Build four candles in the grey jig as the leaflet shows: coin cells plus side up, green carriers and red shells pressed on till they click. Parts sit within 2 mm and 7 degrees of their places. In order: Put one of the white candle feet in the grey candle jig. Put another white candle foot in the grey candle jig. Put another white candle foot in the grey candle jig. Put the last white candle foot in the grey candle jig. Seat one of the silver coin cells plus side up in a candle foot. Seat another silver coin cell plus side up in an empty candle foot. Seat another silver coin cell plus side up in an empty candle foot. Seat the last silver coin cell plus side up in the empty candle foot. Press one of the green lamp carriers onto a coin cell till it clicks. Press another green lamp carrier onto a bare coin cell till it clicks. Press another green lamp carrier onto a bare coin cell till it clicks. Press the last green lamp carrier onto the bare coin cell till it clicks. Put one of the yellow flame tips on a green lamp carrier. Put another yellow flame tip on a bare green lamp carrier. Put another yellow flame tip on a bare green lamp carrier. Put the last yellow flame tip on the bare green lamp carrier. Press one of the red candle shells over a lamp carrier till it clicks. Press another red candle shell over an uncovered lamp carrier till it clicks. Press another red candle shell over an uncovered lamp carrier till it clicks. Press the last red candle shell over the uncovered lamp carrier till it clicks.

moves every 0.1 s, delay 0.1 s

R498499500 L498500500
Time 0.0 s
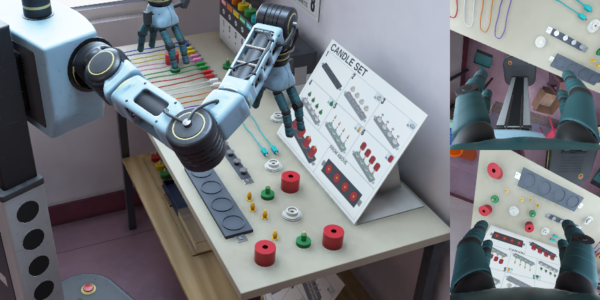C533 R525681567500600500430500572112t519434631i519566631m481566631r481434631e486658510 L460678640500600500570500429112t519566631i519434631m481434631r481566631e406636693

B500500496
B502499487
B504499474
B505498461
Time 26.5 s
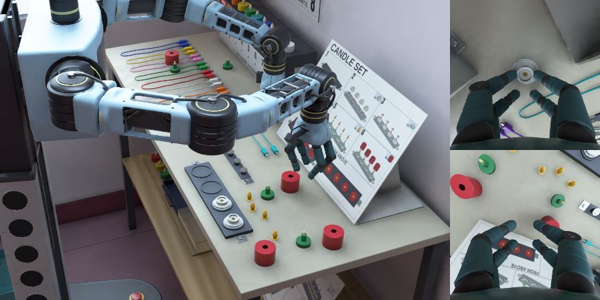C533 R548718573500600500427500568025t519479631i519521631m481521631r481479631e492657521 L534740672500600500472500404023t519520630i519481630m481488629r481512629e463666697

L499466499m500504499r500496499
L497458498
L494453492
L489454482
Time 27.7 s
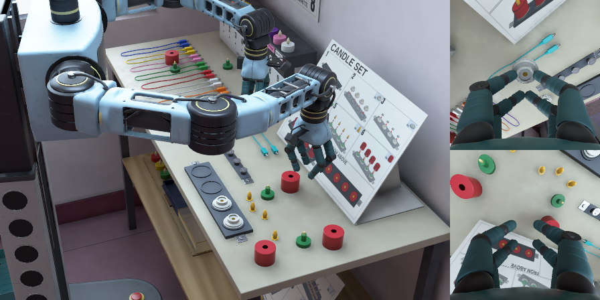C533 R548718573500600500427500568025t519479631i519521631m481521631r481479631e492657521 L517717642501600501472501404023t519519630i519481631m481493627r481508627e464657696

L462510435
L462512436
L463514436
R499499500 L464516436
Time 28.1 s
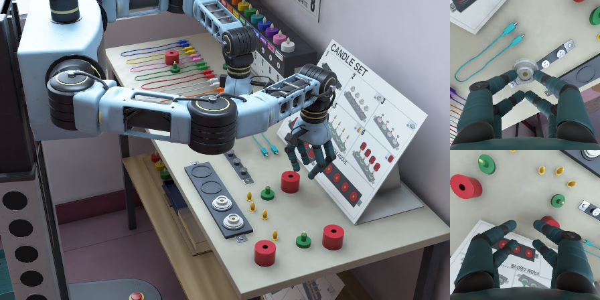C533 R548718573500600500427500568025t519479631i519521631m481521631r481479631e492657521 L506720621501600501472501404023t519519630i519481631m481493627r481508627e470659687

L464518437
L465520438
L466522442
L469523447
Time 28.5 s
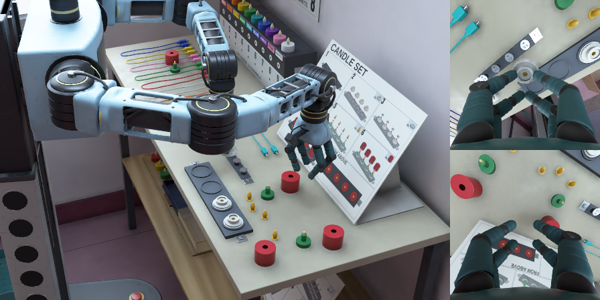C533 R548718573500600500427500568025t519479631i519521631m481521631r481479631e492657521 L495726601500600501472501404023t519519630i519481631m481493627r481508627e475663672

L475524458
L482522470
L488516483
L494509492
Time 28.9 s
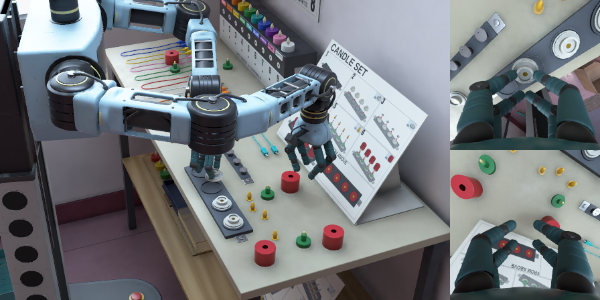C533 R548718572500600500427500568025t519479631i519521631m481521631r481479631e492657521 L487733588500600501472501404023t519519630i519481631m481493627r481508627e477668662

hold
hold
hold
hold
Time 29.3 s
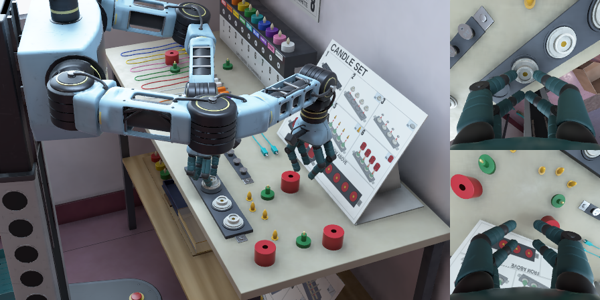C533 R548718573500600500427500568025t519479631i519521631m481521631r481479631e492657521 L487735587500600500472500404023t519519630i519481631m481493627r481508627e477668662

hold
hold
hold
L499499502
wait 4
L499504500
L499507500
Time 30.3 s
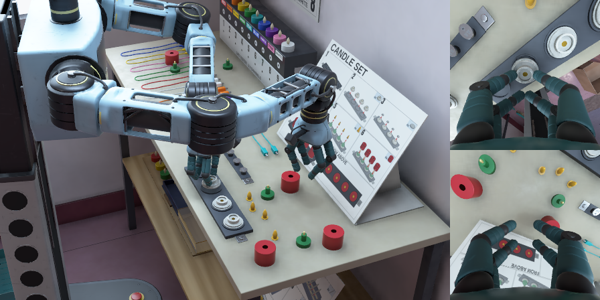C533 R548718573500600500427500568025t519479631i519521631m481521631r481479631e492657521 L487735587500600500472500404023t519519630i519481631m481493627r481508627e477668662

L499509500
L499508500t500494499i500510497
Lt500498500i500503499
Lt500501500i500499500m500499500r500501500
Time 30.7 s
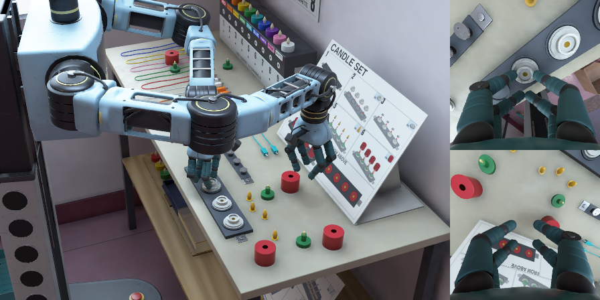C533 R548718573500600500427500568025t519479631i519521631m481521631r481479631e492657521 L487738587500600500472500404023t519520631i519481631m481493627r481508627e476669661

Lt500503499i500497500m500497500r500503500
L499500501t500505500i500495500m500495501r500505501
Lt500504500
Lt500501500i500498500m500491501r500508501
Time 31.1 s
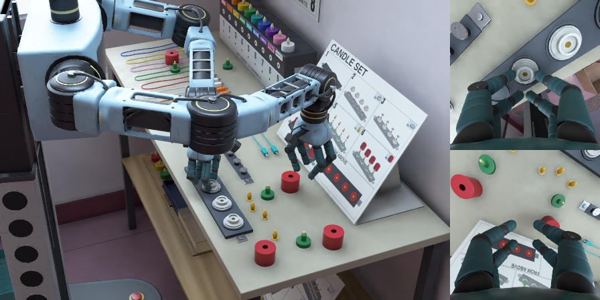C533 R548718573500600500427500568025t519479631i519521631m481521631r481479631e492657521 L487738587500600500472500404031t519524630i519477631m481489628r481511628e476669662

Lm500490502r500510502
Lt500500501m500490502r500510502
Lm500493502r500508502
Lm500495501
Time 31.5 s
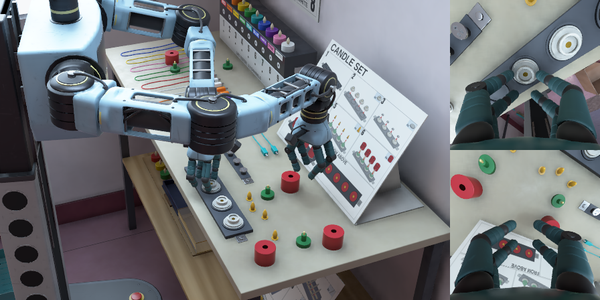C533 R548718573500600500427500568025t519479631i519521631m481521631r481479631e492657521 L487738587500600500472500404033t519524631i519475631m481479630r481520630e476669662

Li500499500m500497501r500503501
Lm500498501r500502501
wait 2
L498491505
L497482511
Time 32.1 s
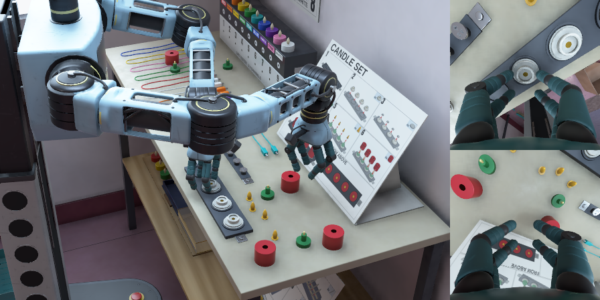C533 R548718573500600500427500568025t519479631i519521631m481521631r481479631e492657521 L487738587500600500472500404034t519525631i519475631m481475631r481525631e476669662

L495476525
L493476539
L490480551
L489484559
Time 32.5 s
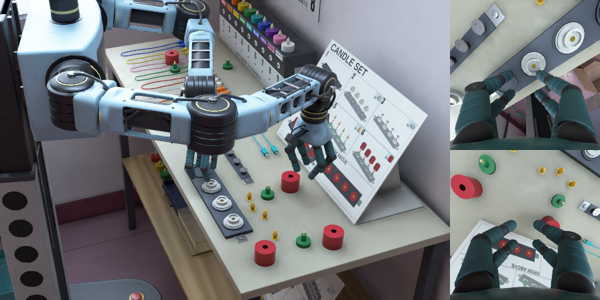C533 R548718572500600500427500568025t519479631i519521631m481521631r481479631e492657521 L485731595501600500472500404034t519525631i519475631m481475631r481525631e475665672

L488490563
L488495565
L487500566501500501500
L487504565
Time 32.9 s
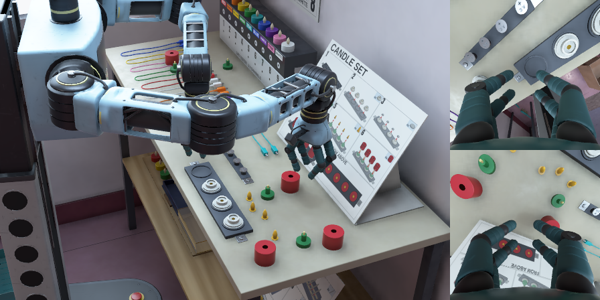C533 R548718573500600500427500568025t519479631i519521631m481521631r481479631e492657521 L483728612501600499472499404034t519525631i519475631m481475631r481525631e470663687

L488509562
L489513557
L491517545
L493519531
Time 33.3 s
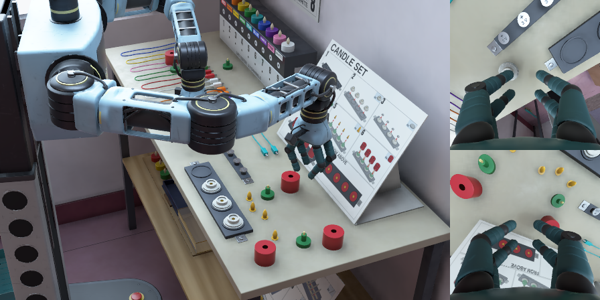C533 R548718573500600500427500568025t519479631i519521631m481521631r481479631e492657521 L479731633501600499472499404034t519525631i519475631m481475631r481525631e454662706

L495515518
hold
hold
hold
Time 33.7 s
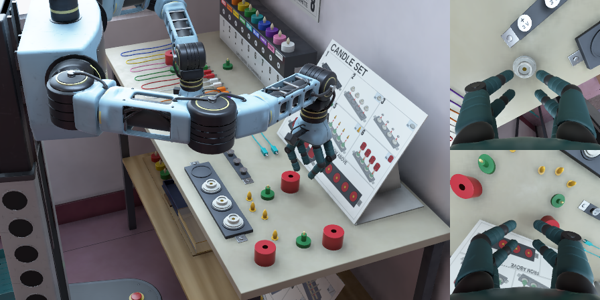C533 R548718573500600500427500568025t519479631i519521631m481521631r481479631e492657521 L478735639500600500472500404034t519525631i519475631m481475631r481525631e451663709

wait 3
L500499499
L500499498
hold
hold
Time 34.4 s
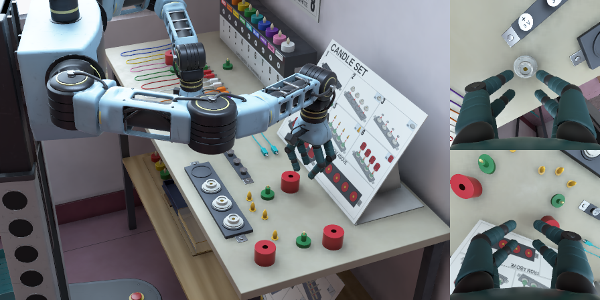C533 R548718573500600500427500568025t519479631i519521631m481521631r481479631e492657521 L478735639500600500472500404034t519525631i519475631m481475631r481525631e451663709

hold
L499500500
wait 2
L499507500
L499513500e503502497
L498515500
